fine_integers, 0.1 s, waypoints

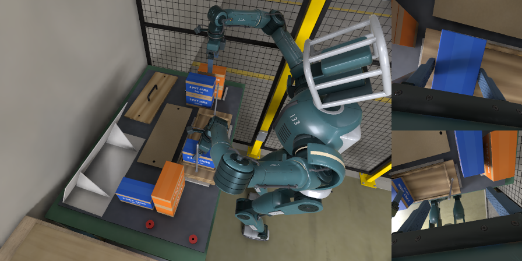R 480 -216 363, 0 0 -100, 0 -100 0, 110. L 453 117 136, 35 0 -94, 0 -100 0, 82. Base. Camera 323 648 985, 16 -59 -79, -96 -28 1
47985,-21578,36251,-31416,0,0,11000,45300,11716,13606,-30926,78,-5518,8186,0,0,0

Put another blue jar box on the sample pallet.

48108,-21948,35751,-31416,2,0,9000,45300,11717,14306,-30917,-59,-5512,8186,9,-16,8
